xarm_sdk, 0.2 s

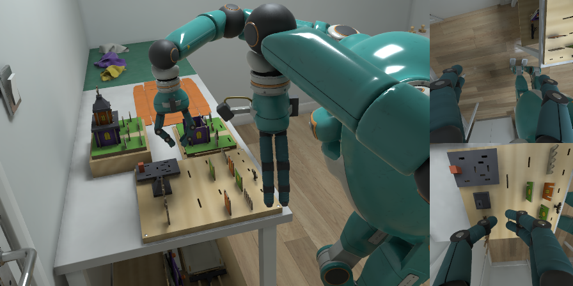R 537 -52 151, -2 1 -100, -97 -23 2, 13, tips 0 -16 146, 12 14 147, -12 15 147. L 329 308 272, 0 0 -100, 0 -100 0, 126, tips 0 75 145, 12 -74 147, -12 -74 147. Base. Camera 392 857 631, 4 -88 -48, -100 -1 -7
right.set_servo_cartesian([537.0, -52.0, 151.2, 178.8, 0.8, -76.7])
right.set_gripper_position(90)
right.move_thumb(0.0, -15.8, 145.5)
right.move_index(11.5, 14.4, 146.8)
right.move_middle(-11.5, 15.1, 147.0)
left.set_servo_cartesian([329.0, 307.6, 272.5, 179.9, -0.1, 0.0])
left.set_gripper_position(850)
left.move_thumb(0.0, 75.1, 145.4)
left.move_index(11.5, -74.0, 146.5)
left.move_middle(-11.5, -74.0, 146.5)
base.move(0.0, 0.0, 0.0)

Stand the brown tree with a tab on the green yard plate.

right.set_servo_cartesian([545.0, 0.7, 148.9, 179.3, 0.8, -76.4])
right.set_gripper_position(91)
right.move_thumb(0.0, -15.9, 145.5)
right.move_index(11.5, 13.7, 146.8)
right.move_middle(-11.5, 14.7, 146.5)
left.set_servo_cartesian([329.2, 307.7, 272.1, 179.9, -0.1, 0.0])
base.move(-0.2, -0.3, 0.0)
